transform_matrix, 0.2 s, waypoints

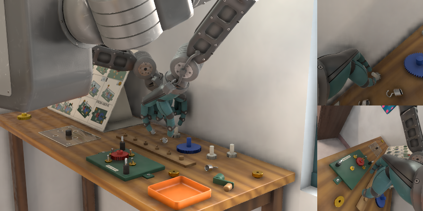R 446 -33 911, 20 0 -98, 9 100 2, 36, tips 15 12 124, 15 82 125, 6 43 74, -10 40 66. L 706 82 849, 0 0 -100, -89 46 0, 13, tips 15 -27 124, 15 -67 126, 6 -44 74, -10 -40 66. Base. Camera -546 -700 1278, 80 54 -24, 56 -83 -1
right matrix: -0.976 0.088 0.199 0.446 0.090 0.996 -0.002 -0.033 -0.198 0.016 -0.980 0.911; gripper: 0.036; thumb: 0.015 0.012 0.124; index: 0.015 0.082 0.125; middle: 0.006 0.043 0.074; ring: -0.010 0.040 0.066
left matrix: -0.458 -0.889 0.000 0.706 -0.889 0.458 0.005 0.082 -0.004 0.002 -1.000 0.849; gripper: 0.013; thumb: 0.015 -0.027 0.124; index: 0.015 -0.067 0.126; middle: 0.006 -0.044 0.074; ring: -0.010 -0.040 0.066
base: 0.000 0.000 0.000

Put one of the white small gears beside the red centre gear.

right thumb: 0.016 0.012 0.124; ring: -0.010 0.040 0.065
left matrix: -0.461 -0.887 0.005 0.709 -0.887 0.461 0.006 0.078 -0.008 -0.002 -1.000 0.836; gripper: 0.006; thumb: 0.015 -0.031 0.124; index: 0.015 -0.062 0.125; middle: 0.006 -0.043 0.074
